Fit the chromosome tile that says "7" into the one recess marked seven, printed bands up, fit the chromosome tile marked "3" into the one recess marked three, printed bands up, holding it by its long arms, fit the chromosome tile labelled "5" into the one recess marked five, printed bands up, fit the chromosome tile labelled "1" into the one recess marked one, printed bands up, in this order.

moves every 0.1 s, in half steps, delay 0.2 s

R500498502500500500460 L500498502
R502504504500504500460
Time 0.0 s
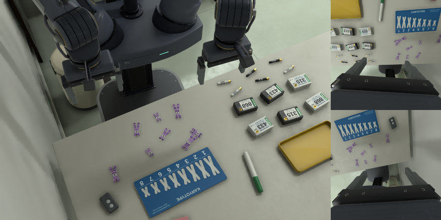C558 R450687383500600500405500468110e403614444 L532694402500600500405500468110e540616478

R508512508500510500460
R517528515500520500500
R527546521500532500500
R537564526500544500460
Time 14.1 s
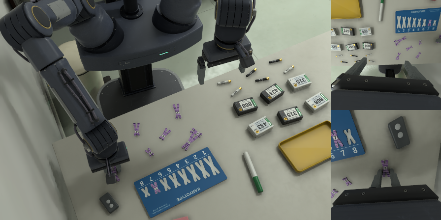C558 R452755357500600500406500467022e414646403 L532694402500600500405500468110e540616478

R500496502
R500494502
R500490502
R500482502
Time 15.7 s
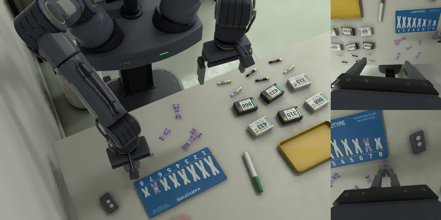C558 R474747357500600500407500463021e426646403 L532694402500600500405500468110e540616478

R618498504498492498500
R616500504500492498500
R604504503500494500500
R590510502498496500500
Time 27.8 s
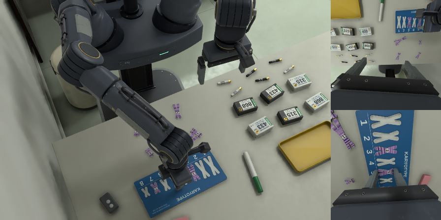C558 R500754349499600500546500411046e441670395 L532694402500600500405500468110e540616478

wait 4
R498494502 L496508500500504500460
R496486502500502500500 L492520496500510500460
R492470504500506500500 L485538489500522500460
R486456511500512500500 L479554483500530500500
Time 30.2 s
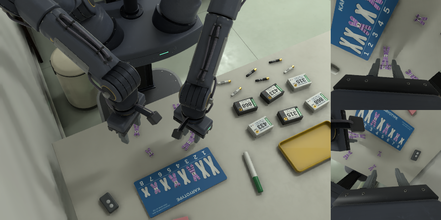C558 R469714369500600500453500411052e412630416 L513751384500600500421500562033e537643440

hold
R500498502
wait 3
L500498504
hold
hold
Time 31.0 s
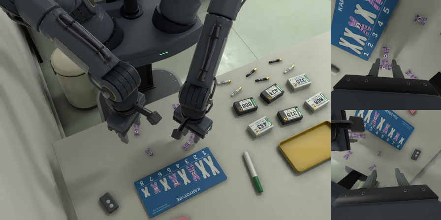C558 R470714369500600501453500412052e412631416 L513751384500600500421500562033e537642441

hold
L502504500
L504512500
L504518500
L502518502
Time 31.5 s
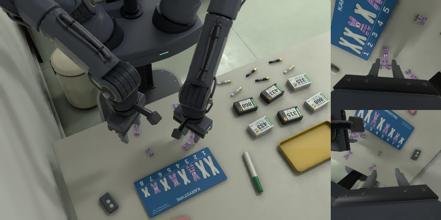C558 R470714369500600501453500412052e412631416 L513751384500600500421500562033e537643440

L500512502
L500508502
hold
hold
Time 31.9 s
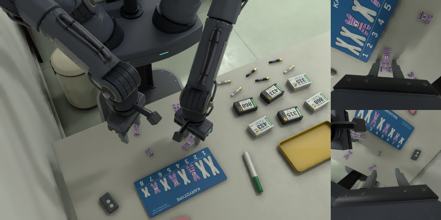C558 R470714369500600501453500412052e412631416 L514755384500600500421500562033e537645439

hold
L500498502500500500488
hold
hold
hold
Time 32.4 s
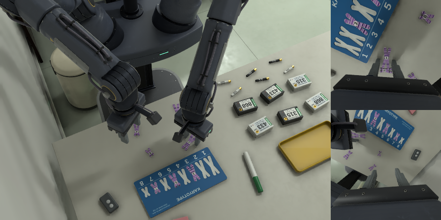C558 R470714369500600501453500412052e412631416 L514755384500600500421500562028e537645439

hold
hold
L500498502500500500496
hold
hold
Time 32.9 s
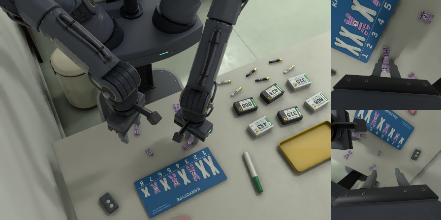C558 R470714369500600501453500412052e412631416 L514755384500600500421500562020e537645439

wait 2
L500494502
L500486502
L498478502
L498478502
hold
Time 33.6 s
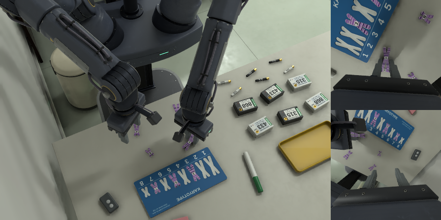C558 R470714369500600501453500412052e412631416 L514753384500600500421500562020e537644440

hold
hold
L504494496500492500500
L508490490498482500500
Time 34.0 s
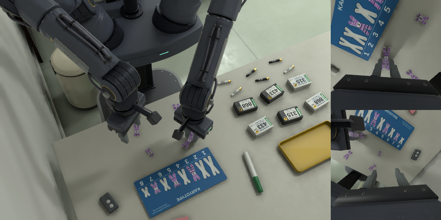C558 R470714369500600501453500412052e412631416 L514751384500600500421500562020e537643440

L515484479498466500500
L521482471500450500500
L526484463500436500500
L530488457498426500500
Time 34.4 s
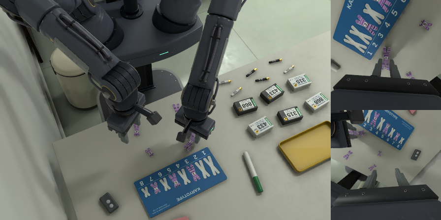C558 R470714369500600501453500412052e412631416 L516749381500600500412500547020e536643440

L532492454498422500500
L532498454498424500500
L528504457498430500500
L524510465500440500500
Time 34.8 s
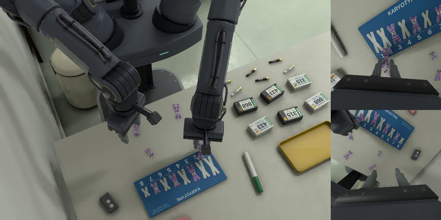C558 R470714369500600501453500412052e412631416 L522747371500600500400500496020e533647437

L517516475500458500500
L513520485500472500500
L506518494498486500500
L502514500
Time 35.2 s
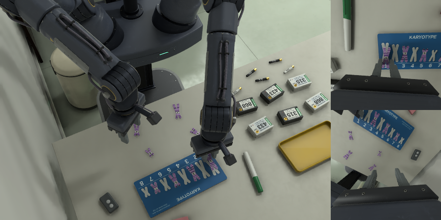C558 R470714369500600501453500412052e412631416 L526750364500600500408500460020e531653433

L500506502
hold
hold
hold
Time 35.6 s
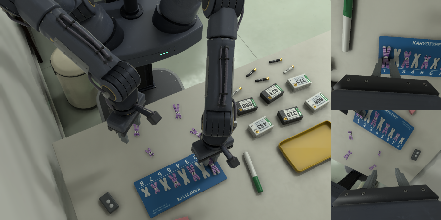C558 R470714369500600501453500412052e412630416 L527752364500600499410500456020e531654432

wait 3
L500500502
L500502500502500500500
L502504500
L500504502
L500504502
L500504502
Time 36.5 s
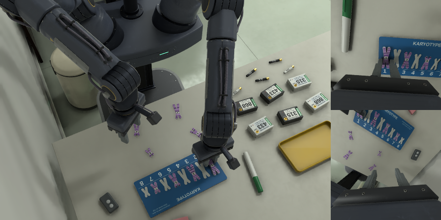C558 R470714369500600501453500412052e412631416 L527753364500600500410500456020e531655431

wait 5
L500500504
L500498504
L500500504
hold
L500500502
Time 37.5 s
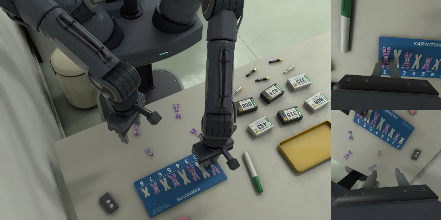C558 R470714369500600501453500412052e412631416 L527754364500600500410500456020e531655431

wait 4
L500500502500500500510
L500500502500500500508
hold
hold
L500500502
hold
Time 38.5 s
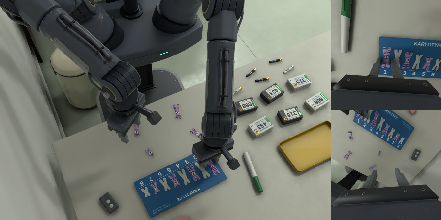C558 R470714369500600501453500412052e412631416 L527754364500600500410500456028e531655431

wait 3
L500486502
L500470504500500500540
L500446510500500500540
R500498504 L501432522500500500540
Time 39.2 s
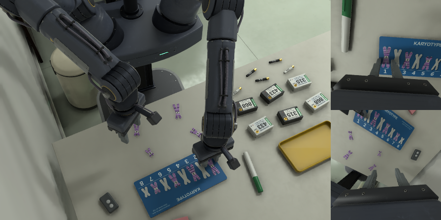C558 R470714369500600501453500412052e412631416 L527751364500600500410500456028e531653432

L506424538500500500540
L509426556500500500540
L509440564500500500540
L507456564500500500540
